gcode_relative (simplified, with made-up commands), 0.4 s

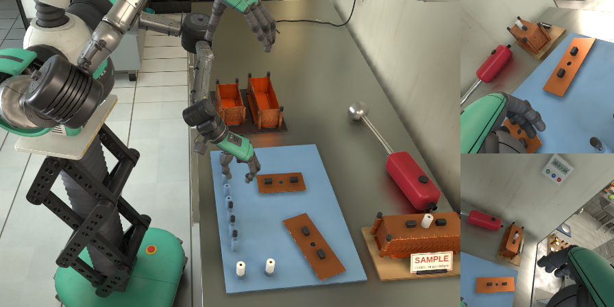R 480 -131 578, 0 0 -100, 100 0 0, 96, tips 15 -12 123, 21 106 124, 4 106 125, -13 107 122, -28 104 102. L 483 -78 138, 0 0 -100, -100 -6 0, 36, tips 15 -21 124, 24 -72 125, 6 -72 126, -10 -40 66, -22 -39 60. Base. Camera 596 -900 990, -12 72 -68, 98 18 1

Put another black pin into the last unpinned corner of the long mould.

T2 G91 G1 X-11.0 Y-48.3 Z-17.5 A-0.3 B0.2 C-1.5 S35.5
